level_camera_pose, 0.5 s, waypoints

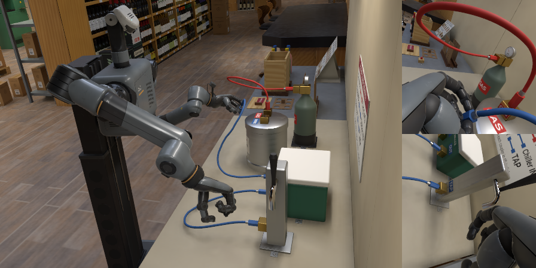R -2 638 806, 13 91 -39, 88 7 46, 18, tips 17 23 107, 26 70 109, 6 44 75, -13 40 66. L 130 627 1558, 75 53 -39, -44 -5 -90, 0, tips 15 -32 107, 25 -59 110, 6 -36 88, -13 -40 60. Base. Camera 872, -4 42 90, 100 9 0
R499659451513591461588507546018t500500500i500500500m500500500r500500500 L533657640575553461456495410000t500500500i500500500m500500500r500500500 B500500500

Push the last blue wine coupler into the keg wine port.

Rt499500501i500501501m500500499 L535642627583536458466474410000t506483492i499518488m500500501
